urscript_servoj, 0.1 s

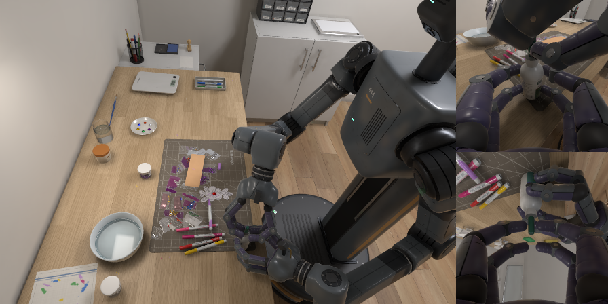R joints 28 1 -42 105 -144 87 72, 487 251 121, 19 58 -79, -95 30 -1, 14, tips 22 -16 156, 22 16 156, -22 16 156, -22 -16 156. L joints -35 0 27 122 -97 65 -170, 477 228 49, 70 -62 -34, -66 -75 0, 32, tips 22 25 176, 22 -27 175, -22 -27 175, -22 26 175. Torso joints 550. Camera 624 567 834, -11 -66 -74, -99 6 10
servoj([0.4855, 0.0252, -0.7372, 1.8385, -2.5191, 1.5270, 1.2646]) # right
rq_move(232) # right
set_thumb([0.022, -0.016, 0.156]) # right
set_index([0.022, 0.016, 0.156]) # right
set_middle([-0.022, 0.016, 0.156]) # right
set_ring([-0.022, -0.016, 0.156]) # right
servoj([-0.6106, 0.0046, 0.4640, 2.1370, -1.6953, 1.1406, -2.9660]) # left
rq_move(201) # left
set_thumb([0.022, 0.025, 0.176]) # left
set_index([0.022, -0.027, 0.175]) # left
set_middle([-0.022, -0.027, 0.175]) # left
set_ring([-0.022, 0.026, 0.175]) # left
set_torso([0.550])

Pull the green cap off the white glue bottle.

rq_move(244) # right
set_thumb([0.022, -0.013, 0.156]) # right
set_index([0.022, 0.011, 0.156]) # right
set_middle([-0.022, 0.011, 0.156]) # right
set_ring([-0.022, -0.011, 0.156]) # right
rq_move(226) # left
set_thumb([0.022, 0.010, 0.171]) # left
set_index([0.022, -0.006, 0.169]) # left
set_middle([-0.022, -0.005, 0.168]) # left
set_ring([-0.022, 0.005, 0.169]) # left
